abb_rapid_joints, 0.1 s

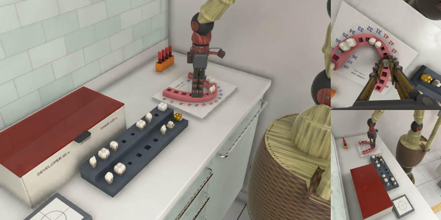R joints 14 8 33 102 0 35 -46, 509 -119 62, 1 0 -100, -53 85 0, 22. Torso joints 260. Camera 30 828 710, 45 -68 -58, -83 -56 0
MoveAbsJ [14.1,8.4,33.2,102.4,0.1,35.4,-46.0], vmax, fine, tool0;
g_MoveTo 21.8;
Set_torso [260.0];

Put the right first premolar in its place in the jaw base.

MoveAbsJ [14.1,8.3,33.3,102.5,0.1,35.2,-46.1], vmax, fine, tool0;
g_MoveTo 30.6;
